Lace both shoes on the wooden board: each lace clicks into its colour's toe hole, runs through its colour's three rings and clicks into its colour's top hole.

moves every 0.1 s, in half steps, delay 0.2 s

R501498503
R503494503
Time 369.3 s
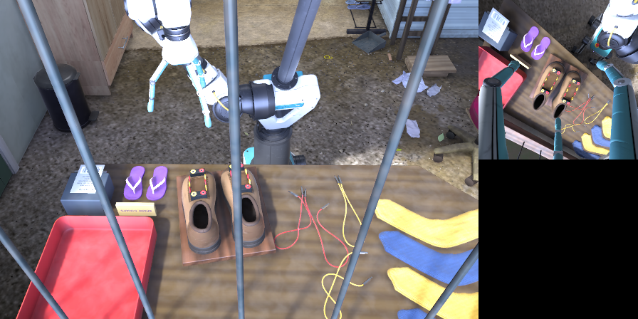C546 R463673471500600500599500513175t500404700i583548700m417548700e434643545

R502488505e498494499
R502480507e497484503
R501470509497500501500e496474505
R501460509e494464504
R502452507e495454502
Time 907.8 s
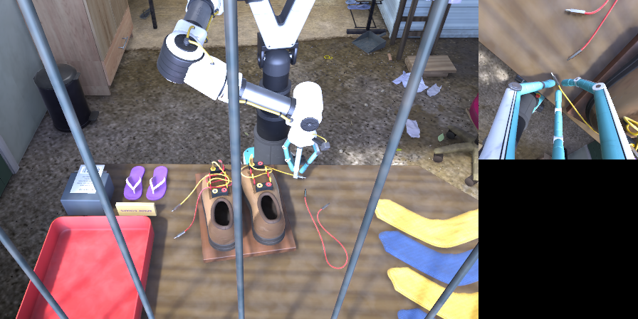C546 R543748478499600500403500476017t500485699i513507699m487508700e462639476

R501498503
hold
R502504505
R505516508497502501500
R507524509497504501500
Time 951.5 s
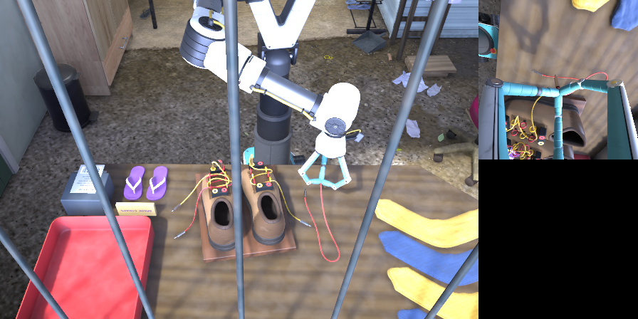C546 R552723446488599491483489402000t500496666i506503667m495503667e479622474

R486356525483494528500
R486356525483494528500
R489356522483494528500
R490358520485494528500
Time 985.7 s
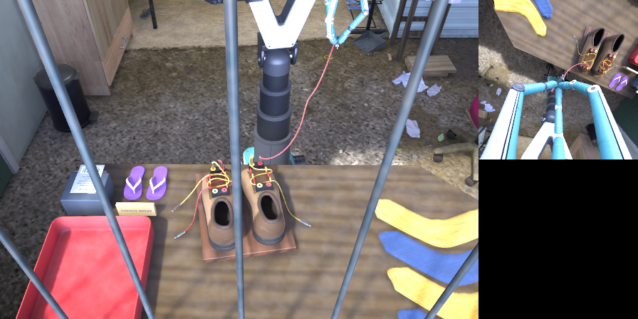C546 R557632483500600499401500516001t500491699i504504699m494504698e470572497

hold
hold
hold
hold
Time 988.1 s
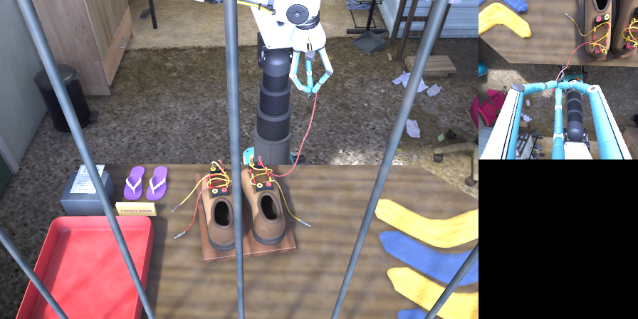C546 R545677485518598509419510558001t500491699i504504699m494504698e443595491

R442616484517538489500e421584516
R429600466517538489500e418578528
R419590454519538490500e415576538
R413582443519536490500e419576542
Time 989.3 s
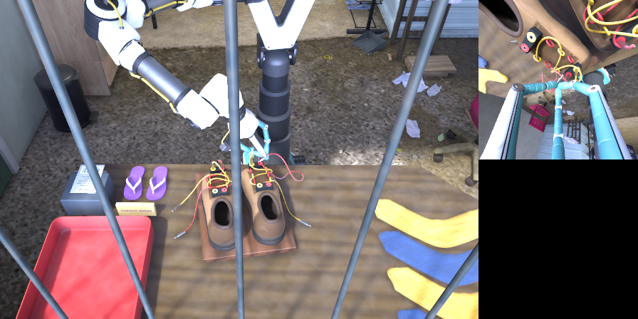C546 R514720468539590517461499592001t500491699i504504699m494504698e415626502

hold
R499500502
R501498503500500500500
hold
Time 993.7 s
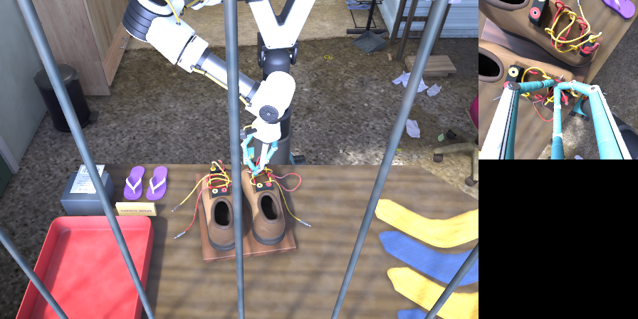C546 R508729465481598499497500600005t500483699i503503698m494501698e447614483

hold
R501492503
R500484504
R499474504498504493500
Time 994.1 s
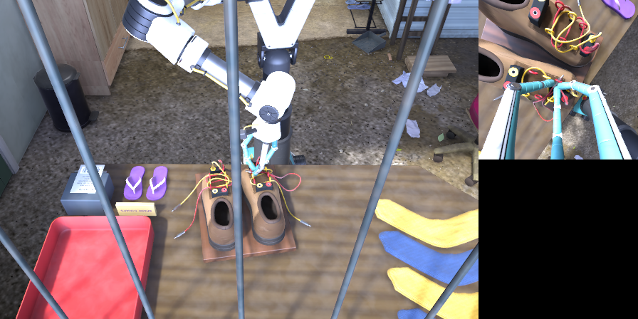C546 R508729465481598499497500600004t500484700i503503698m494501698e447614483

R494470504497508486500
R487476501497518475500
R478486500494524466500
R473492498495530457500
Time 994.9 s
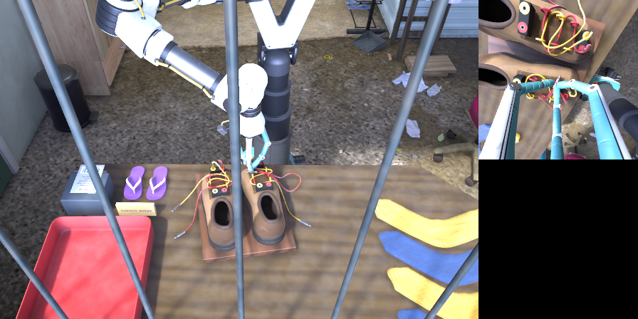C546 R505725464508600497517501599003t500484700i504500698m495499698e420619498

R479498498503526460500
R486498499502518473500
hold
hold
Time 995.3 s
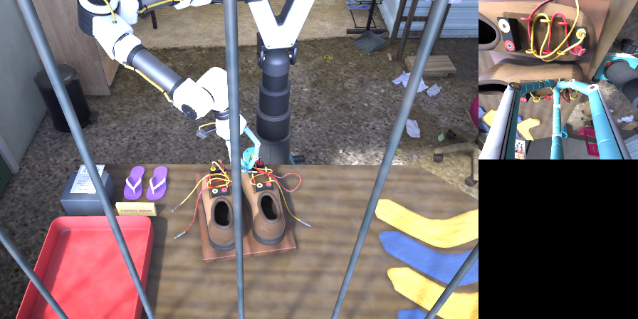C546 R502725463532595496533493594003t500484700i504500698m495499698e407627511

hold
hold
hold
Ri510507502m490510501
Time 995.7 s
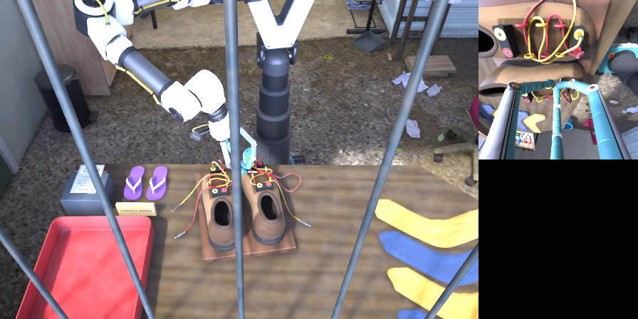C546 R501725463535593495535492593003t500484700i504500698m495499698e406627512

Rm485512505
Rm484512504
Ri503502500m483510503
Rm486508501
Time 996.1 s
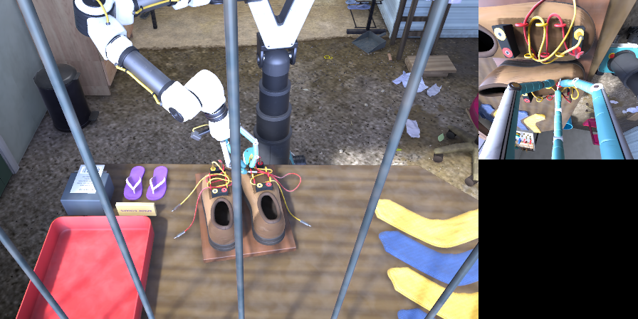C546 R501725463535593495535492593022t500484700i513507700m481511702e406627512

Rm486508500
Rm487508499
Rm487508498
Rm487508498
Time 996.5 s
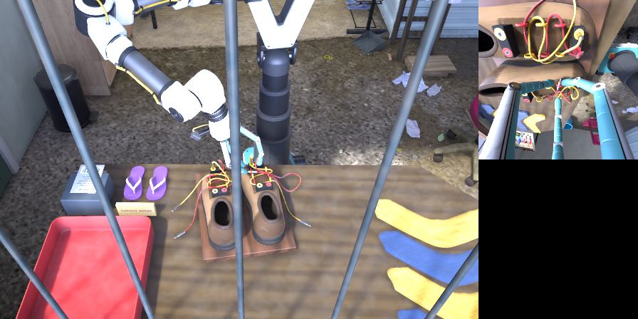C546 R501725463535593495535492593036t500484700i513507699m463521702e406627512

Rm489506498
hold
hold
hold
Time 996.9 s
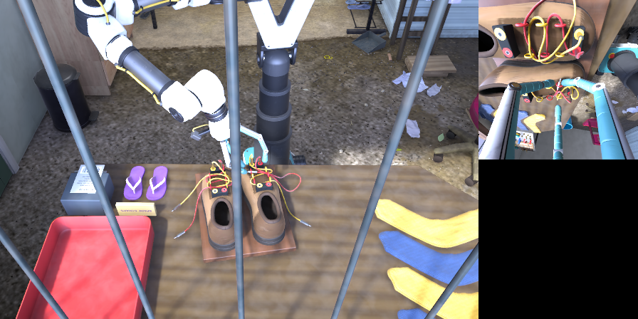C546 R501725463535593495535492593047t500484700i513507699m449530700e406627512

R505504504499512502500
R508512507501522503500
R512518509501530503500
R512522509501528503500e502512494
R510520508501520503500e502514494
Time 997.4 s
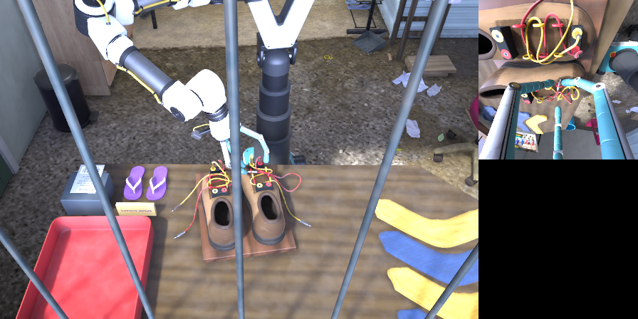C546 R502726463534594493542492590048t500484700i513507699m448530700e406627512

R509516505
hold
R504504501
hold
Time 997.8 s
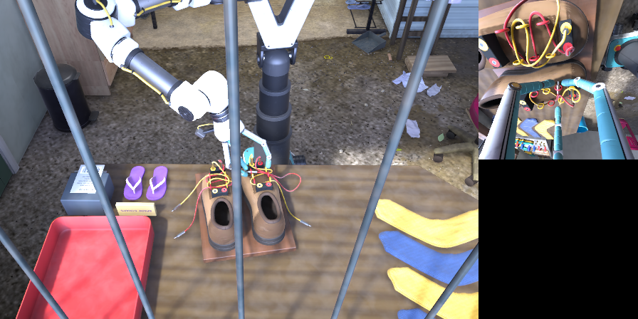C546 R503729464532594490552492585048t500484700i513507699m448530700e407629510

hold
hold
Rt500507500i492496500
hold
hold
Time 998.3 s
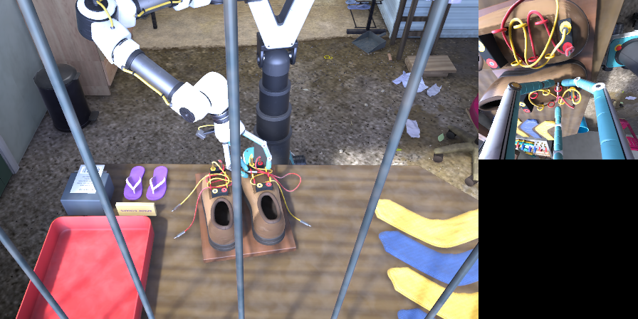C546 R503730464532594490552492585047t500485700i513507699m448530700e408629510

hold
Ri497498499
Rt500502499i495496499
Ri494495498
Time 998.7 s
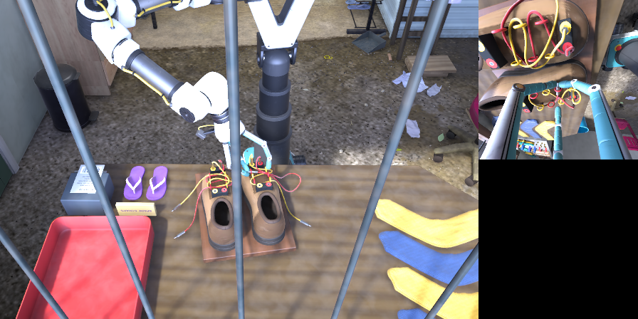C546 R503730464532594490552492585039t500491700i507504700m448530700e408629510

Ri494495498
Rt500502499i494494497
hold
Rt500503499i494494496
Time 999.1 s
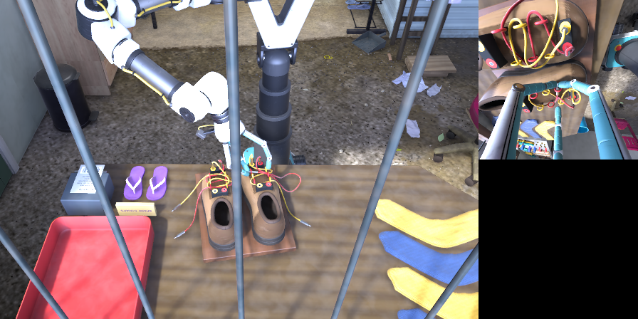C546 R503730464532594490552492585038t500491699i506504700m448530700e408629510

hold
hold
hold
R499498502
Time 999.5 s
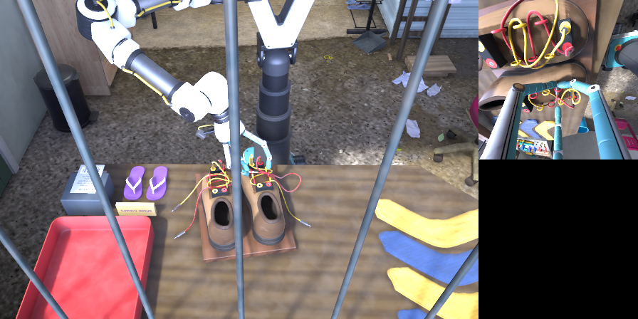C546 R503730464532594490552492585037t500491699i505503699m448530700e407629510

R497498503
R492500503
R492500505
hold
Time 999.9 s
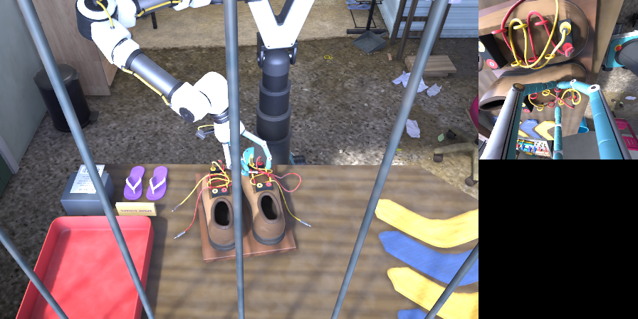C546 R503730464532594490552492585037t500491699i505503699m448530700e407629511

hold
hold
hold
Rt500489500i510506500
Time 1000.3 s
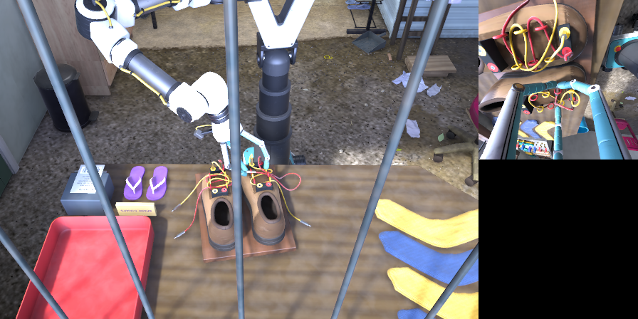C546 R501730464532594490552492585037t500491699i504503699m448530700e406629512

Rt500491499i508505498
Rt500491498i508505498
Rt500499500i504502501
Rt500502501i502501502
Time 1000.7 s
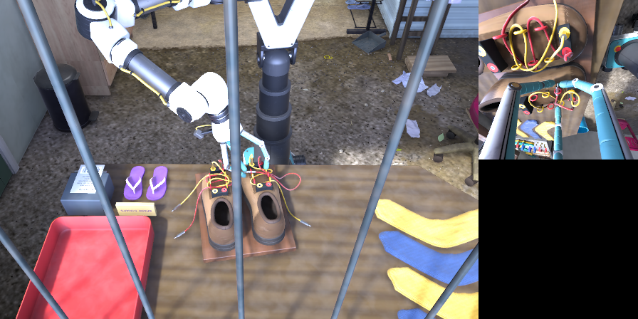C546 R501730464532594490552492585048t500482699i512507697m448530700e406629512

Rt500504501i500500502
Ri499499501
hold
hold
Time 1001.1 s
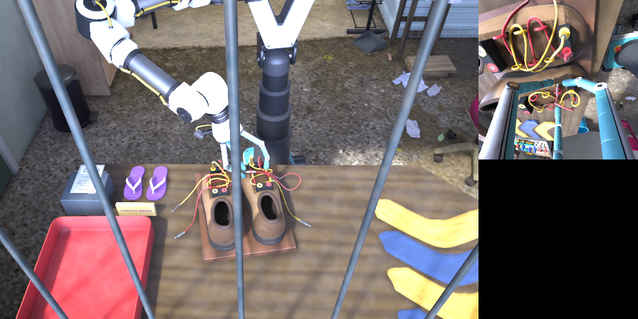C546 R501730464532594490552492585048t500484699i514508699m448530700e406629512

hold
R504498501499500497500
R508496501498504495500
R511496500498506493500
R513496501498506493500
hold
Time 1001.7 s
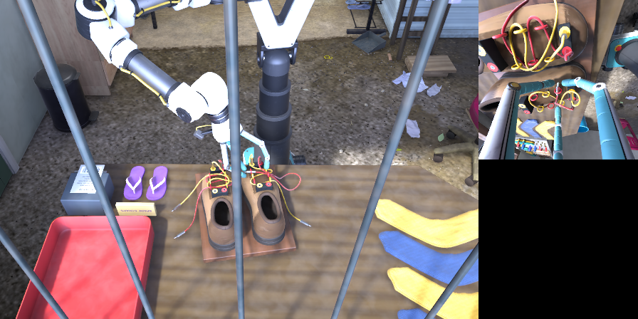C546 R502730464533594489552491585048t500485699i514508699m448530700e406630512

hold
hold
hold
Rt500507500i494497500
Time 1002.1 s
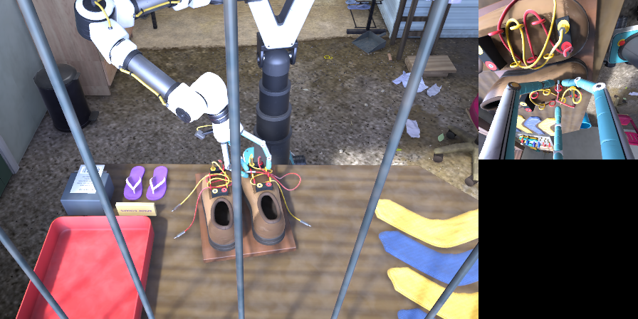C546 R503730463536593488554490584048t500485699i514508699m448530700e406630513

hold
hold
Ri497498500
Rt500502501i496496500
Rt500503501i494495499
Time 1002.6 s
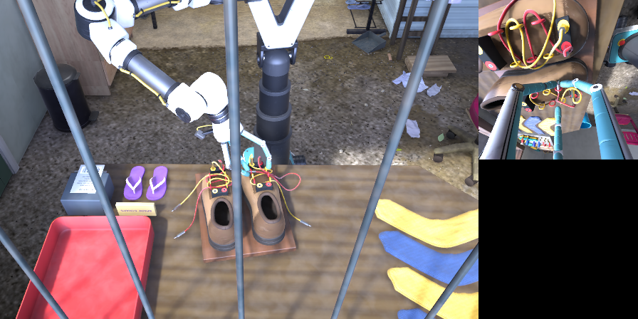C546 R503730463536593488554490584041t500491699i509506700m448530700e406630513

Ri493494498
Rt500504499i493493497
Rt500505498i493493496
Rt500506496i493493495
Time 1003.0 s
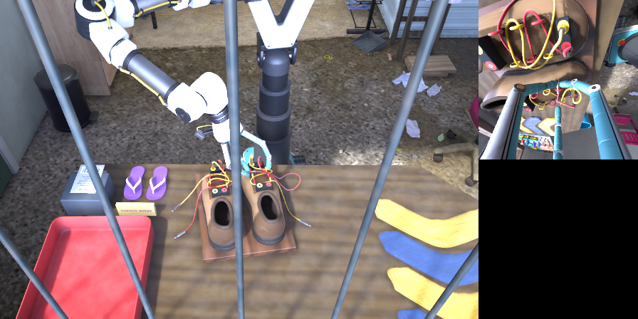C546 R503730463536593488554490584040t500491701i508505701m448530700e406630513

hold
hold
hold
hold
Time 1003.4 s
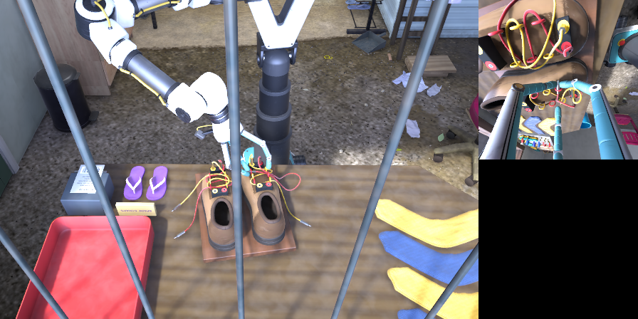C546 R503730463536593488554490584039t500491699i507505699m448530700e406630513

hold
hold
R505496504
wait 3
R499498504
R494498504501500503500
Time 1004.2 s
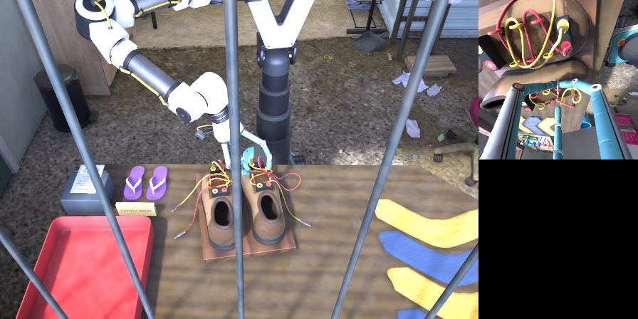C546 R504730464536593488554490584039t500491699i508505699m448530700e406630512

R487498506501502509500
R483494504502502516500
R485494505501502520500
R488492504501502520500
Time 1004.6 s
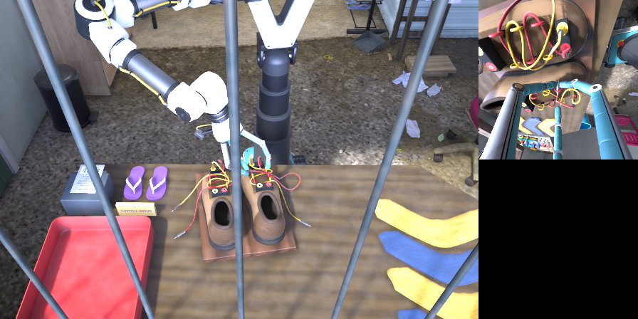C546 R502730464533594488555491583039t500491699i507505699m448530700e406629512

R492494503
hold
hold
hold
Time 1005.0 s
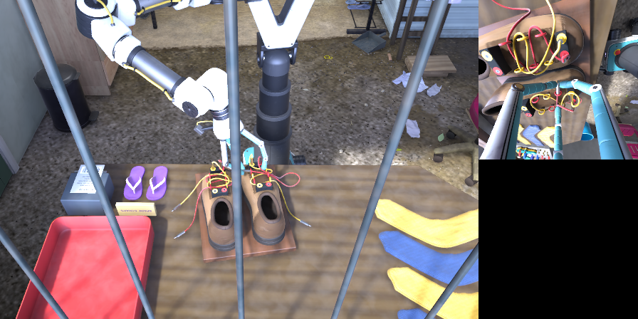C546 R499729464524596488556496583039t500491699i507505699m448530700e408627510

hold
R504500501
R504504501
R508504501
R514504501
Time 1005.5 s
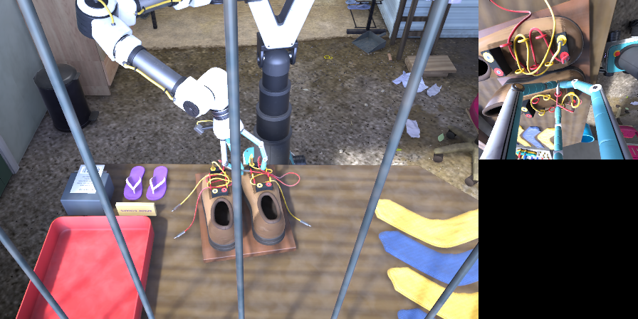C546 R499730464524596488556496583039t500491699i507505699m448530700e408627510

R517500500
R517500500
hold
Rt500500501i501498501m498502500
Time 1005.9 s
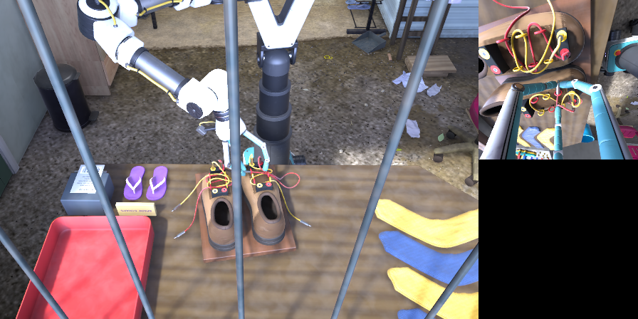C546 R501730464524596488556496583038t500491699i507505699m449529699e410627508

Rt500500502
Ri501497501m499500500
Rt500502501i499496500
Rt500504499i497495499
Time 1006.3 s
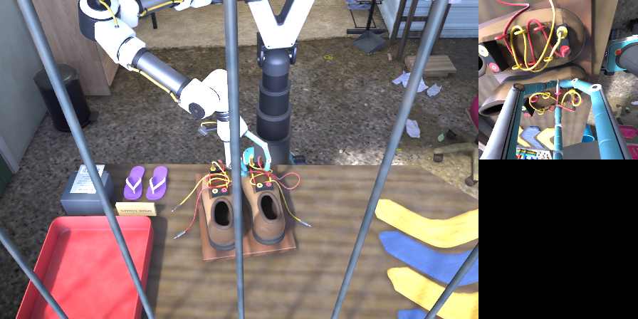C546 R502730464524596488556496583041t500490701i509505701m447530699e410627507

Rt500505498i495496498
hold
Rt500489500i507504500m501500500
Rt500490499i512505500
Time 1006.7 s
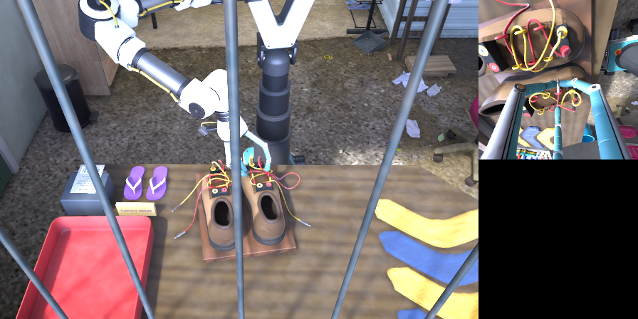C546 R502730464524596488556496583040t500491701i509505701m447530699e410627507

Rt500489500i513505500
Rt500497500i502501500
Rt500501500i495498499
Rt500503500i493498500
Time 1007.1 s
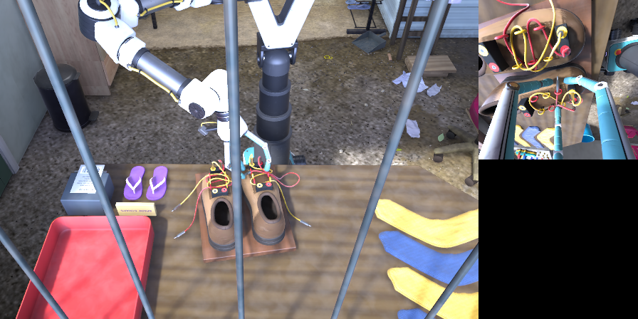C546 R502730464524596488556496583056t500479700i520509701m448530699e410627507

Rt500504499i496499499
hold
hold
Rt500501500
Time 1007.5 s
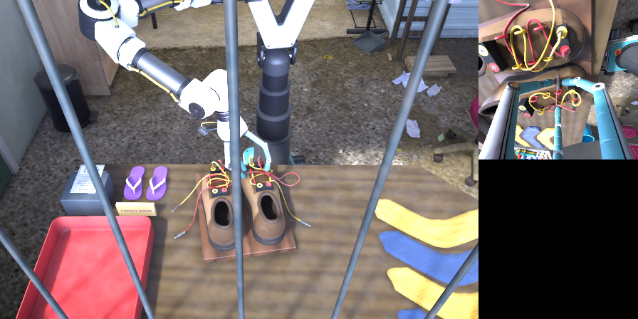C546 R502730464524596488556496583049t500483699i514507700m448530699e410627507

hold
hold
R500488504t500502500i498499500m505497500
R496480505501496498500m510494500
R490478505497484492500m511494500
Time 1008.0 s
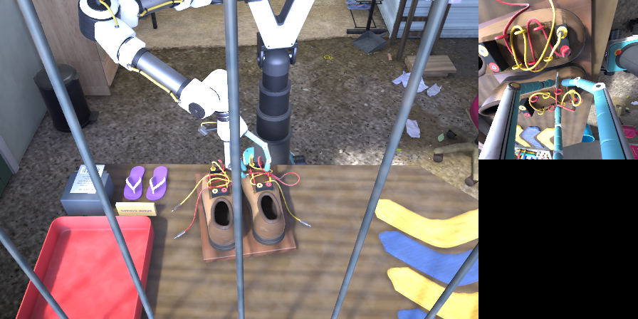C546 R502730464524596488556496583048t500484699i514507699m448530699e410627507

R483484504494470483500m511494500
R478492507489456474500m510494500
R476496506484448470500m510494500
R477498504480448469500m510494500
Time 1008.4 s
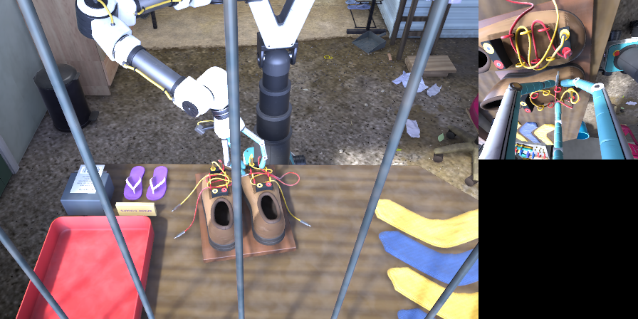C546 R500728464530595490546495588035t500486699i512506699m461522699e404630515

R478498500480454473500m510494500
R486498499484470481500m511494500
Rm511494500
Rm511494500
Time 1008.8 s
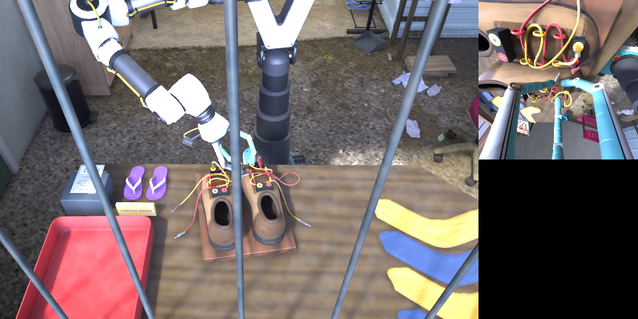C546 R497727465548587492519498598025t500486699i512506699m474515700e398635525

Rt500502499i497499499m502499499
Rt500509497i489494496m508496497
Rt500500501i501501500m504498500
R505502504502498501500t500502500i497498499m506496499
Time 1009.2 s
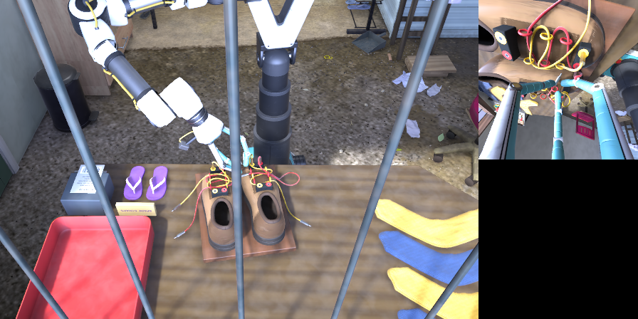C546 R497727464551585492515500599015t500488699i510506699m484509699e397636526

R509508504t500495501i506504502m500500501
R514516501501496503500m499500501
R517520500501496503500t500497501e511498478
R517520500
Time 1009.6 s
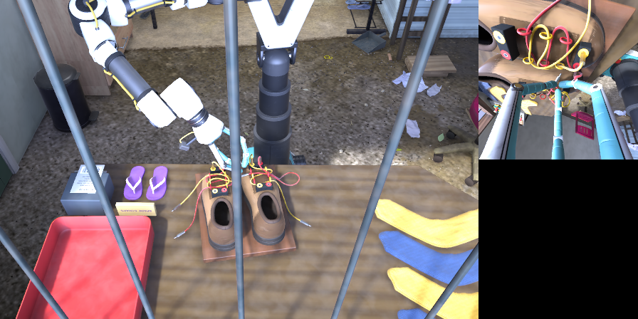C546 R497728465551586493514500599010t500488699i509505698m489506698e398636525

R513516499499498502500
R508512501
hold
hold
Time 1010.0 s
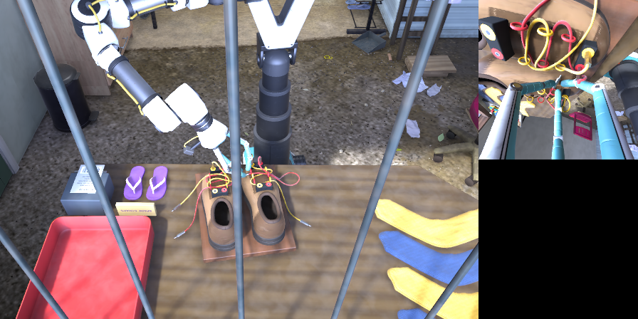C546 R500731464550586494512500599013t500487700i511507699m490507699e400636521

hold
R504498501m498499501
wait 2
Rm497499501
Rt500505500i497498500m503496500
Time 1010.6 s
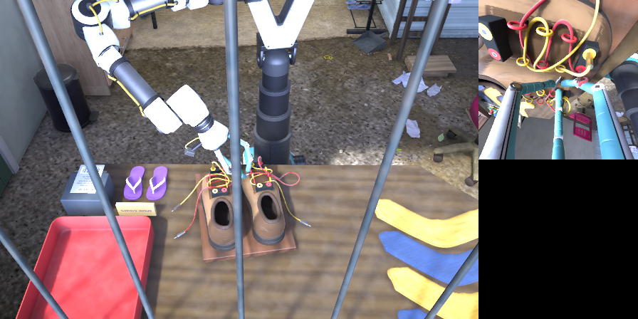C546 R500732464550586494512500599013t500487700i511507699m490507699e400636521

hold
Rt500505500i496498500m504496500
Rt500501500i496498501m505496500
Ri496497500m505495499
Ri496496500m506495499
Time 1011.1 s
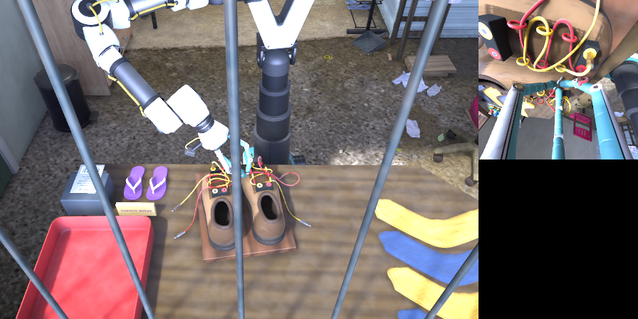C546 R500732464550586494512500599007t500491700i508506699m492507700e400636521

Rt500504499i497497498m504496498
Rt500509497i491494496m509493496
Rm509493495
Ri491494496
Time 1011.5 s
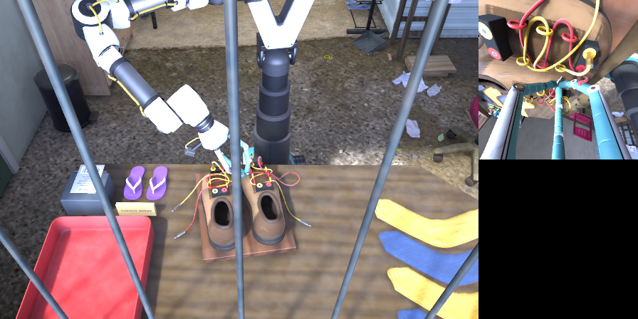C546 R500732464550586494512500599003t500491700i506504700m495505700e400636521

hold
hold
hold
hold
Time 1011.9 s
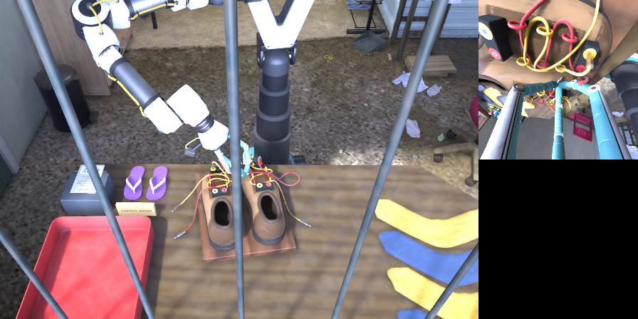C546 R500732464550586494512500599001t500492699i505504699m496504699e400636521

R503496503
R501492503500500504500
R503488503503498514500
R507484505504498527500
R510484506505498536500
R513484505506498541500
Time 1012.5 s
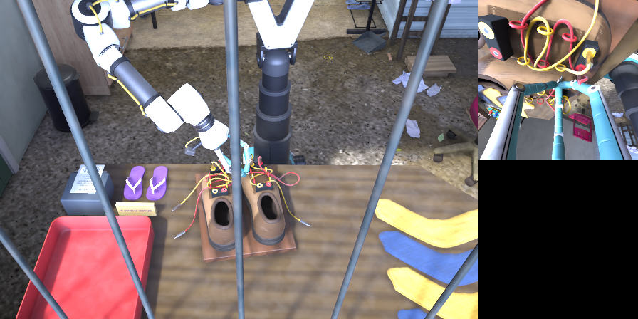C546 R500731465547588495512500599001t500492699i505504699m496504699e402634518

R511484504505498543500
R509484504504500540500
R507488503503500531500
R506492502501500520500
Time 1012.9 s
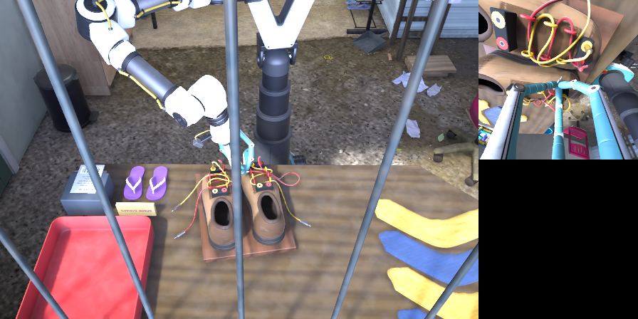C546 R500730465526597498511499599001t500492699i505504699m496504699e411627507

hold
R501496503
hold
hold
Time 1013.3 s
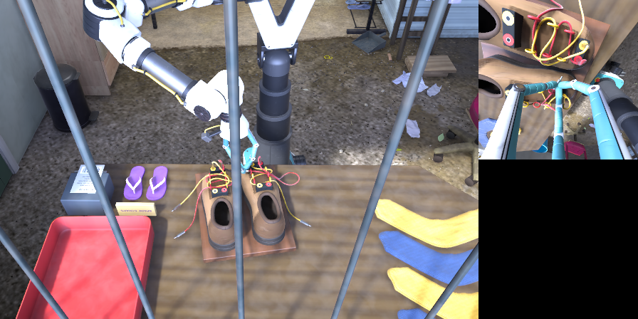C546 R500729465515599498511500599001t500492699i505504699m496504699e415624502

R495498502
R489498502
R480496503
R478492502500498504500
R479480498500490517500e509480493
